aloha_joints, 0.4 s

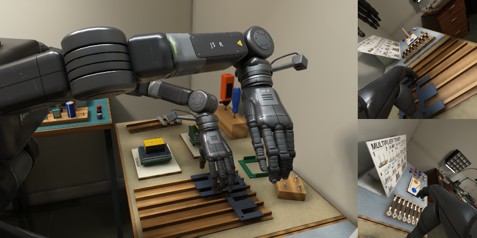R joints 114 18 -116 50 78 -105 111, 631 -309 240, 0 -9 -100, 2 -100 9, 96, tips 16 -24 117, 21 94 125, 4 98 125, -13 117 116, -28 112 97. L joints 77 5 -76 54 96 -56 -42, 571 -102 44, 2 -9 -100, -15 98 -9, 96, tips 16 22 117, 21 -92 126, 4 -94 125, -13 -117 116, -28 -112 97. Torso joints 256. Base. Camera 407 -726 529, 10 90 -42, 99 -11 0
[1.345, 0.083, -1.328, 0.948, 1.670, -0.974, -0.739, 1.00, 0.016, 0.022, 0.117, 0.021, -0.092, 0.126, 0.004, -0.094, 0.125, -0.013, -0.117, 0.116, -0.028, -0.112, 0.097, 1.988, 0.316, -2.029, 0.869, 1.368, -1.834, 1.939, 1.00, 0.016, -0.024, 0.117, 0.021, 0.094, 0.125, 0.004, 0.098, 0.125, -0.013, 0.117, 0.116, -0.028, 0.112, 0.097, 0.256, 0.000, 0.000, 0.000]

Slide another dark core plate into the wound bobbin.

[1.315, 0.053, -1.320, 0.891, 1.675, -0.971, -0.807, 1.00, 0.015, 0.022, 0.118, 0.021, -0.092, 0.126, 0.004, -0.094, 0.125, -0.013, -0.117, 0.116, -0.028, -0.114, 0.095, 1.988, 0.316, -2.029, 0.869, 1.368, -1.834, 1.939, 1.00, 0.016, -0.024, 0.117, 0.021, 0.094, 0.125, 0.004, 0.098, 0.125, -0.013, 0.117, 0.115, -0.028, 0.113, 0.096, 0.256, 0.000, 0.000, 0.000]
